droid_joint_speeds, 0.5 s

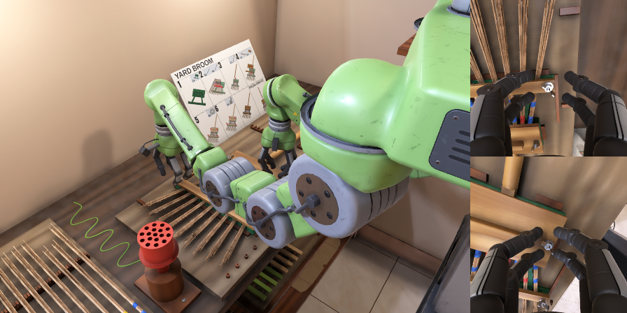R joints -9 -39 85 72 75 -165 -118, 405 -148 81, 0 0 -100, -93 -37 0, 14, tips 19 -15 147, 18 15 147, -18 15 147, -18 -14 147. L joints -14 37 21 55 120 148 -52, 625 58 86, 0 0 -100, 99 -10 0, 42, tips 18 29 146, 18 -29 147, -18 -29 147, -18 29 146. Torso joints 657. Base. Camera -34 554 748, 52 -61 -60, -77 -64 -2

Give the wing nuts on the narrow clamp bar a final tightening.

[-0.01, 0.01, -0.02, 0.01, -0.06, 0.05, -0.15, 0.89, 0.000, 0.000, 0.000, 0.000, 0.000, 0.000, 0.000, 0.000, 0.000, 0.000, 0.000, 0.000, 0.00, 0.00, -0.01, 0.00, 0.00, -0.01, 0.00, 0.69, 0.000, -0.004, 0.000, 0.000, 0.007, 0.000, 0.000, 0.006, 0.001, 0.000, -0.004, 0.000, 0.001, 0.000, 0.000, 0.000]
